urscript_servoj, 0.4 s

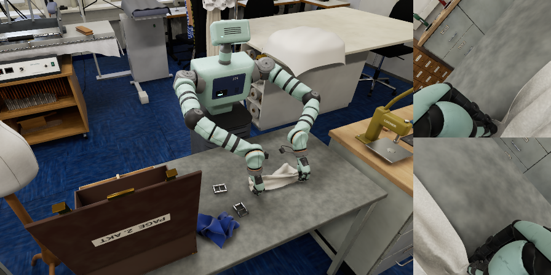R joints 90 32 -93 65 102 -70 74, 594 -85 17, -38 -1 -92, 92 1 -38, 0, tips 15 37 103, 19 46 106, 6 40 103. L joints 69 44 -69 85 61 -73 86, 610 151 12, -3 0 -100, -100 -2 3, 0, tips 11 -42 104, 18 -38 104, 4 -39 104. Torso joints 223. Base. Camera 1271 -568 935, -74 28 -61, 36 93 -2
servoj([1.5696, 0.5654, -1.6229, 1.1321, 1.7832, -1.2204, 1.2926]) # right
rq_move(255) # right
set_thumb([0.015, 0.037, 0.103]) # right
set_index([0.019, 0.046, 0.106]) # right
set_middle([0.006, 0.040, 0.103]) # right
servoj([1.1985, 0.7743, -1.2027, 1.4816, 1.0704, -1.2710, 1.5037]) # left
rq_move(255) # left
set_thumb([0.011, -0.042, 0.104]) # left
set_index([0.018, -0.038, 0.104]) # left
set_middle([0.004, -0.039, 0.104]) # left
set_torso([0.223])
set_base([0.000, 0.000, 0.0000])

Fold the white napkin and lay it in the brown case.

servoj([1.5756, 0.5769, -1.6229, 1.1512, 1.7757, -1.2188, 1.2949]) # right
set_thumb([0.018, 0.068, 0.083]) # right
set_index([0.016, 0.021, 0.091]) # right
set_middle([0.004, 0.032, 0.099]) # right
servoj([1.1982, 0.7793, -1.2020, 1.4877, 1.0744, -1.2751, 1.5049]) # left
set_thumb([0.018, -0.077, 0.081]) # left
set_index([0.014, -0.016, 0.090]) # left
set_middle([0.005, -0.026, 0.098]) # left
